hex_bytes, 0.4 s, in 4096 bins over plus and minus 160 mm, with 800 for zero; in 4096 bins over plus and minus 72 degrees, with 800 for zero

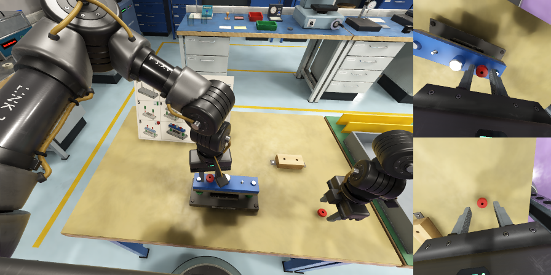R 394 577 196, 0 100 1, -7 1 -100, 50. L 10 496 267, 0 100 0, -100 0 -7, 35. Base. Camera 629, 0 75 66, 100 0 0

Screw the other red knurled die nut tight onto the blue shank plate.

8008008008008008008BB8007FF7FF803801255AFA800800800
